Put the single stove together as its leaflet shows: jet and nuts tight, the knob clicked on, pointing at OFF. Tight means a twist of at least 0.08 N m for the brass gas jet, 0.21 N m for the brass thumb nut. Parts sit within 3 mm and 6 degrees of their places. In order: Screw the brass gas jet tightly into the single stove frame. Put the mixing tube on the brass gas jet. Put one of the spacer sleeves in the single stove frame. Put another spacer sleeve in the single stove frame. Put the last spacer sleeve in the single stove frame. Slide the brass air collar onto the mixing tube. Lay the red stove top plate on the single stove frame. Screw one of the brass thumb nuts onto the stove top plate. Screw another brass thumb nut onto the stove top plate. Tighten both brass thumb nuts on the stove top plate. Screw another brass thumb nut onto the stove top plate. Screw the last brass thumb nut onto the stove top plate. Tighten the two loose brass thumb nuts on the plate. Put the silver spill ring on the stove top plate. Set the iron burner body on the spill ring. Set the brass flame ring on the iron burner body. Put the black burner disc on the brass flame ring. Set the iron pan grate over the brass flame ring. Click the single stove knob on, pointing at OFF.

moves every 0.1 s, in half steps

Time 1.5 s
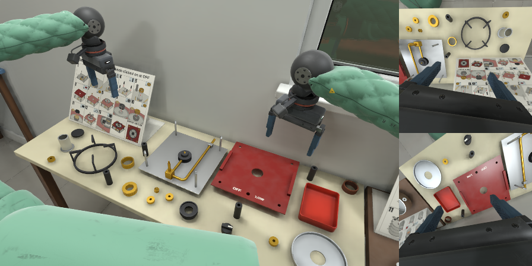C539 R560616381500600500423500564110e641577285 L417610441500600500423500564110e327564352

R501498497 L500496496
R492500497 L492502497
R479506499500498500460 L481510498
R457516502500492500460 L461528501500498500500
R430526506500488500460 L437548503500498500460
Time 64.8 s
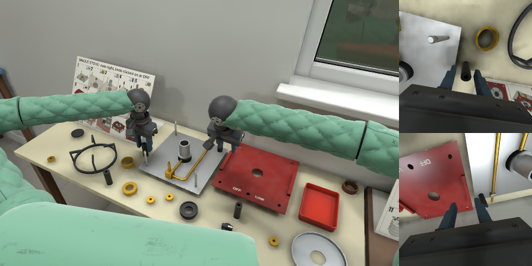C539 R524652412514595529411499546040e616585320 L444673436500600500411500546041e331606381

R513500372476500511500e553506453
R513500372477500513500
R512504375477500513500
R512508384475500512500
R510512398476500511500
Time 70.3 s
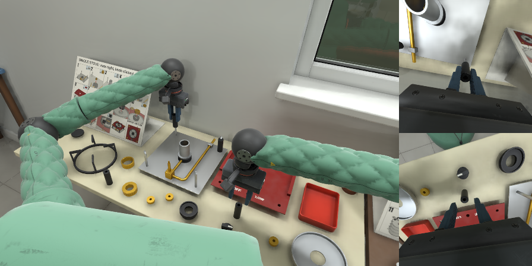C539 R529660367500600501411499546040e636592301 L473657463500600500411500546020e364635411

L500546496
L500544496
L500536496
L498526496
L500516496
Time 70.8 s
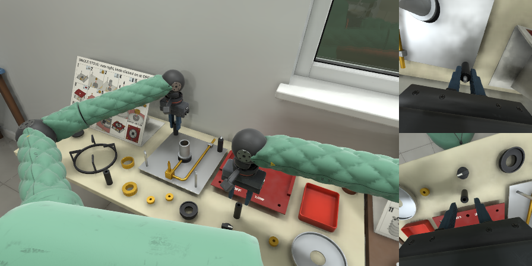C539 R529660367500600501411499546040e636592301 L473667463500600500411499546020e362637409

L500508496500500500520
hold
hold
hold
hold
hold
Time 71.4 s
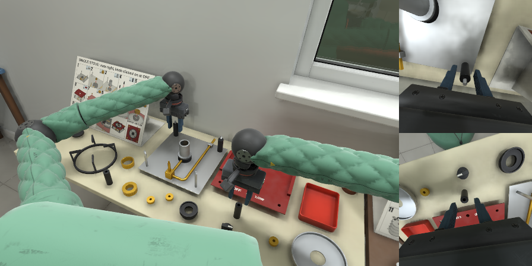C539 R529660366500600501411499546040e636592301 L473669463500600500411500546040e362637409

R503506496 L501484497
R504518498 L497468495
R504532498 L488446484
R503542496 L474436468
R503542496 L453448442498500501500
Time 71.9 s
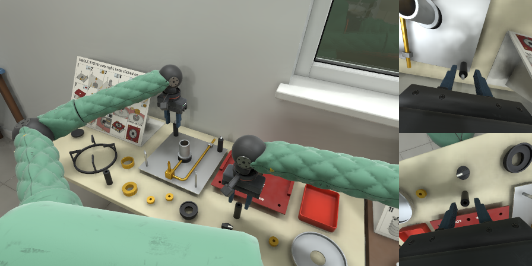C539 R529666367500600501411499546040e637596301 L470660460500600500411500546040e359634408

R501536497 L431468419496500502500
R499524498 L421484407495500503500
R498514496500500500477 L420490405495500503500
R501506497 L420496405495500503500
L420498405495500503500e427420415
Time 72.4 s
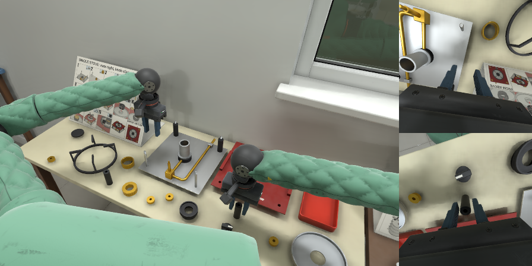C539 R529673366500600500411500546021e637600302 L451656437497600497411499546040e337615389

L421496407494500501500e433424408
L421496407494500501500
L421498407495500503500
L424498409495500503500
L430500416493500503500
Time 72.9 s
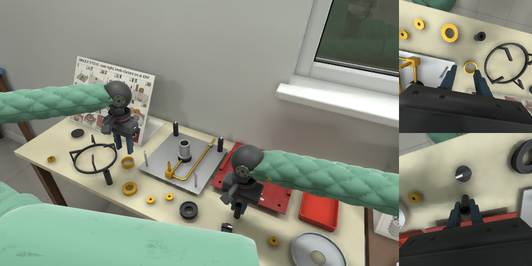C539 R530673366500600500411500546020e637600302 L430656412496600493411500546040e320592360

L439502427e472456416
L451506443496500502500e478472433
L464508457
L478512473
L489510485
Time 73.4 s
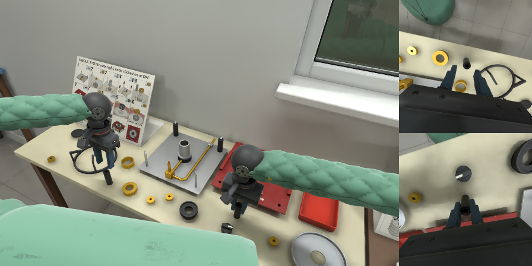C539 R530673366500600500411500546020e637600302 L419658399495599490411500546040e314583341

L495504494
hold
hold
hold
R499484498
R496468502
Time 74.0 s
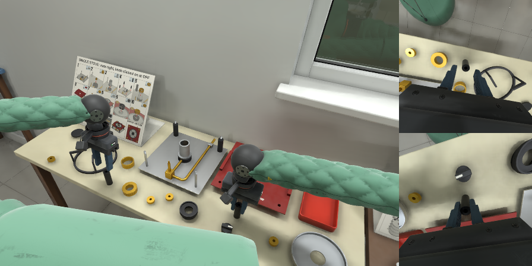C539 R530672366500600500411500546020e637600302 L418659398494599490411500546040e314583340

R482448513e478470519
R465434523
R444430540
R430434553
R422438561
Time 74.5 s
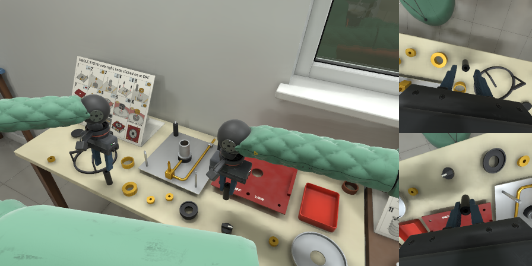C539 R518656375500600500411500546020e626591312 L418659398494599490411500546040e314583340

R423446558e419474569
R425452553500500500500e422472561
R437460545
R449472537
R461482529
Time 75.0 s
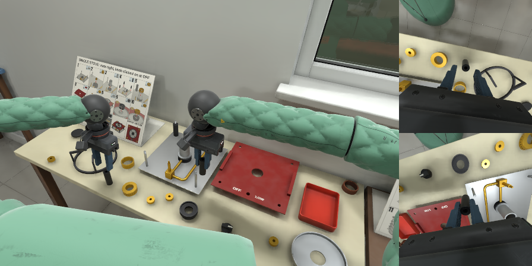C539 R500646389500600499411500546020e609584325 L418659398494599490411500546040e314583340

R474492519
R486498509
R495500503
hold
hold
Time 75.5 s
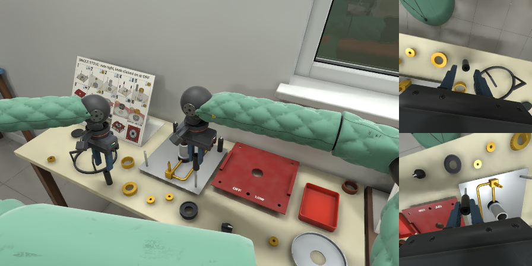C539 R496645392500600500411500546020e605584328 L418659398494599490411500546040e314583340

hold
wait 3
R501498497
R499504498
R499508498
R499508498
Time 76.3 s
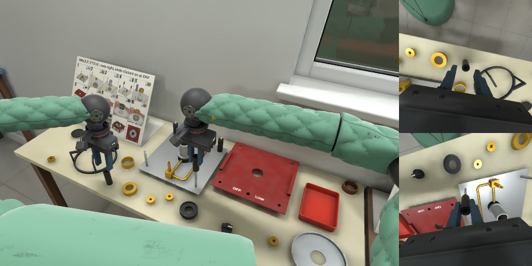C539 R496647393500600500411500546020e605585328 L418659398494599490411500546040e314583340

R501508497
R501508497
R501510497
R499510498
R499508498
